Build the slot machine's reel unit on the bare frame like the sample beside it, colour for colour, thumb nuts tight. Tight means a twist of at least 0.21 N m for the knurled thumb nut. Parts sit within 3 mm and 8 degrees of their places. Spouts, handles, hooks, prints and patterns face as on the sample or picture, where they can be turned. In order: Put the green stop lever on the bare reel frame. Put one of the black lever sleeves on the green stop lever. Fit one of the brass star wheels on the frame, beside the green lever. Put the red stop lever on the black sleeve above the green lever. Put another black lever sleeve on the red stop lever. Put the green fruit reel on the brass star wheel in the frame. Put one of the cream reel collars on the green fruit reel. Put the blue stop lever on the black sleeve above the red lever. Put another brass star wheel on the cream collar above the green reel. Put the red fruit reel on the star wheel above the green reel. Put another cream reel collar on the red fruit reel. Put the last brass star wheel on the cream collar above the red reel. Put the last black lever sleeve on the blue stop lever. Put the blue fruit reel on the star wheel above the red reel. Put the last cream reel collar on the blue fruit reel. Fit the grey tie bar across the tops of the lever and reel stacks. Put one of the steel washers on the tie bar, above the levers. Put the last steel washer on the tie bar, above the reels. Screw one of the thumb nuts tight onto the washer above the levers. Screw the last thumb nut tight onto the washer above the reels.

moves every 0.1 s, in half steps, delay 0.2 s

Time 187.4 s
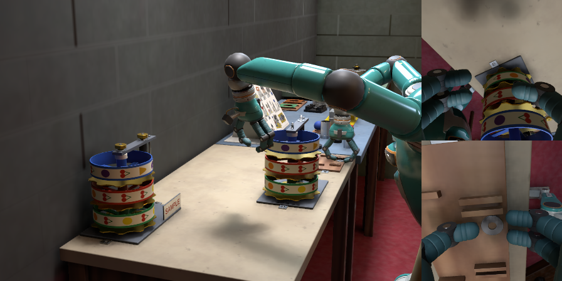C514 R619650750500600499592500460026t500479629i512522631m488523631e677568790 L529601616521597515441500581040t500529630i512472631m488472631e574552559

Rt500503500
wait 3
Rt500501501
hold
Rt500501501
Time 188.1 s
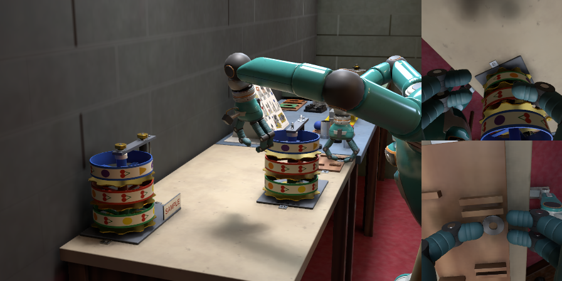C514 R619650750500600499592500460022t500483629i512522631m488523631e677568790 L529601616521597515441500581040t500529630i512472631m488472631e574552559

Rt500501501
hold
Rt500498500i500498499m500498499
Rt500499499i500497499m500497499
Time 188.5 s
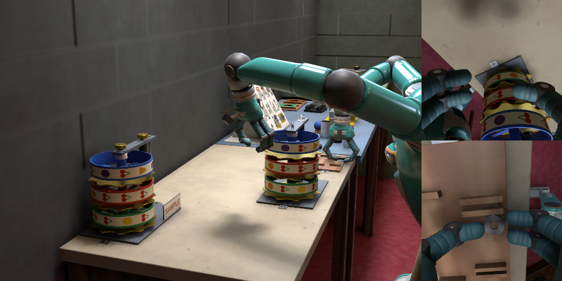C514 R619650750500600499592500460021t500484629i512522631m488523631e677568790 L529601616521597515441500581040t500529630i512472631m488472631e574552559

Rt500500499
Ri500497499m500497499
hold
hold
hold
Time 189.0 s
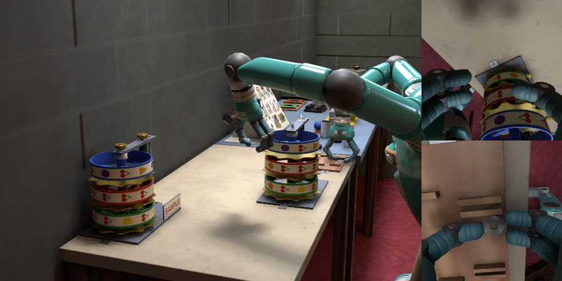C514 R619650750501600499592499460020t500484628i512521630m488522630e677569790 L529601616521597515441500581040t500529630i512472631m488472631e574552559

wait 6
Rt500499500
Rt500496501i500501500m500500499
Rt500492502i500503500m500502500
Rt500491502i500504500m500503500
Rt500491502
Rt500493501
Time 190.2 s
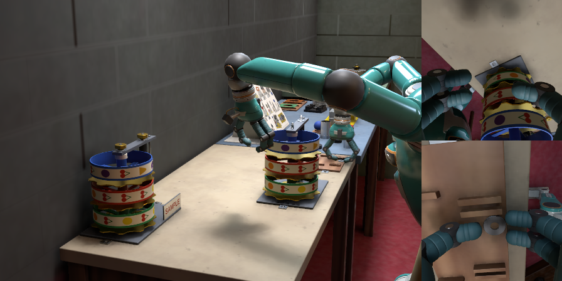C514 R619650750501600500592499460025t500480628i512522630m488523630e677569790 L529601616521597515441500581040t500529630i512472631m488472631e574552559

Rt500494501
hold
R500494500
R500482500
